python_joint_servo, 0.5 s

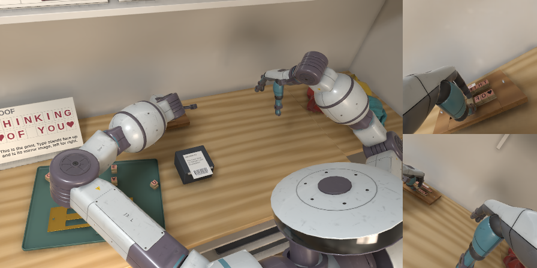R joints 107 55 -40 117 -116 101 -135, 720 -282 245, 0 0 -100, 100 0 0, 119, tips 21 -14 152, 30 130 154, 6 130 155. L joints 132 34 -103 93 48 -64 79, 927 88 52, 17 0 -99, -98 -9 -17, 4, tips 22 -41 152, 24 -74 154, 9 -56 79. Torso joints 277. Base. Camera -13 418 1018, 60 -35 -72, -39 -91 12
right.servo_j([1.866, 0.964, -0.704, 2.037, -2.028, 1.767, -2.349])
right.gripper.move(0.119)
right.move_thumb(0.021, -0.014, 0.152)
right.move_index(0.030, 0.130, 0.154)
right.move_middle(0.006, 0.130, 0.155)
left.servo_j([2.311, 0.593, -1.791, 1.627, 0.846, -1.114, 1.374])
left.gripper.move(0.004)
left.move_thumb(0.022, -0.041, 0.152)
left.move_index(0.024, -0.074, 0.154)
left.move_middle(0.009, -0.056, 0.079)
torso.move(0.277)
base.move(0.000, 0.000, 0.000)

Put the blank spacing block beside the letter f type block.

left.servo_j([2.309, 0.554, -1.773, 1.532, 1.005, -1.129, 1.249])
left.gripper.move(0.000)
left.move_thumb(0.023, -0.053, 0.149)
left.move_index(0.026, -0.060, 0.149)
